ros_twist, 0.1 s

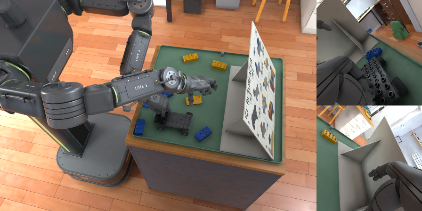R 647 -5 187, 31 -7 -95, 66 73 16, 81, tips 13 -11 103, 20 89 104, 5 90 105, -8 34 56, -18 33 50. L 504 -35 52, 19 -1 -98, -98 3 -19, 0, tips 18 -36 68, 15 -36 103, 5 -37 63, -9 -34 56, -19 -33 50. Base. Camera 691 -511 958, -21 48 -85, 97 24 -10

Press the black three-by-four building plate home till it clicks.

right_twist: {linear: {x: -0.046, y: -0.036, z: -0.050}, angular: {x: 0.23, y: 0.52, z: -0.71}}
right_gripper: {position: 0.081}
right_thumb: {thumb_x: 0.000, thumb_y: 0.000, thumb_z: 0.000}
right_index: {index_x: 0.000, index_y: 0.000, index_z: 0.000}
right_middle: {middle_x: 0.000, middle_y: 0.000, middle_z: 0.000}
right_ring: {ring_x: 0.000, ring_y: 0.000, ring_z: 0.000}
right_little: {little_x: 0.000, little_y: 0.000, little_z: 0.000}
left_twist: {linear: {x: 0.000, y: 0.000, z: 0.000}, angular: {x: 0.00, y: 0.00, z: 0.00}}
left_gripper: {position: 0.000}
left_thumb: {thumb_x: 0.000, thumb_y: 0.000, thumb_z: 0.000}
left_index: {index_x: -0.009, index_y: -0.029, index_z: 0.001}
left_middle: {middle_x: 0.000, middle_y: 0.000, middle_z: 0.000}
left_ring: {ring_x: 0.000, ring_y: 0.000, ring_z: 0.000}
left_little: {little_x: 0.000, little_y: 0.000, little_z: 0.000}
cmd_vel: {linear: {x: 0.000, y: 0.000}, angular: {z: 0.00}}
